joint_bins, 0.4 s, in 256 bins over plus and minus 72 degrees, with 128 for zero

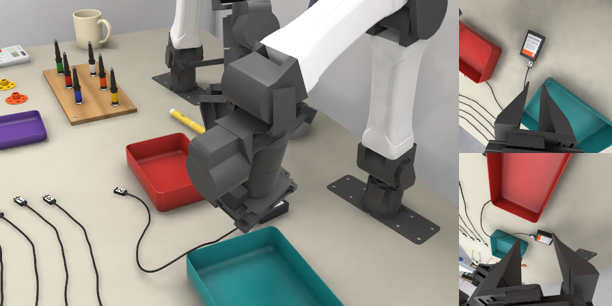R joints 69 22 82 56 93 -44, 253 84 113, 18 31 -93, -90 -33 -29, 61. L joints 1 10 105 74 72 7, 294 241 91, -15 -30 -94, -16 95 -28, 24. Camera 728 663 557, -55 -64 -54, -77 64 3

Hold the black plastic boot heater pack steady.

140 147 108 137 131 67 207 138 130 127 127 136 123 83
